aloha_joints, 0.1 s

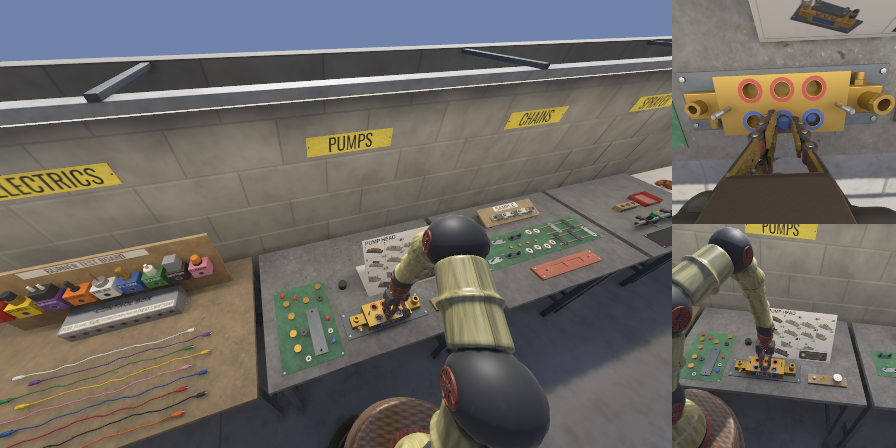R joints 2 26 42 93 0 18 -23, 528 -15 80, 0 0 -100, 36 -93 0, 22. Torso joints 414. Base. Camera 62 197 1057, 72 5 -69, 7 -100 0
[0.033, 0.450, 0.738, 1.628, -0.002, 0.317, -0.394, 0.17, 0.414, 0.000, 0.000, 0.000]

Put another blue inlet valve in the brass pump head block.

[0.033, 0.457, 0.740, 1.623, -0.003, 0.314, -0.393, 0.13, 0.414, 0.000, 0.000, 0.000]
